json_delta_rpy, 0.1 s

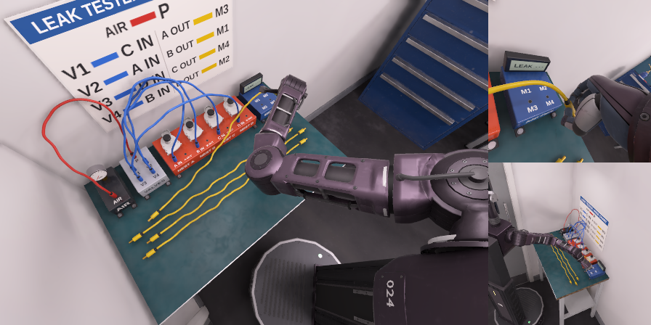R 310 -605 909, 8 -11 -99, -10 -99 10, 1, tips 14 29 90, 16 49 92, 6 36 54, -8 34 49, -17 31 47. Base. Camera 353 -13 1525, 5 -45 -89, -98 -19 4

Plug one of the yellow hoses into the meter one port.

{"arm": {"position": {"x": 5.1, "y": -1.6, "z": 0.1}, "rotation": {"roll": -0.1, "pitch": -3.5, "yaw": -2.2}, "grip": 0.00}}
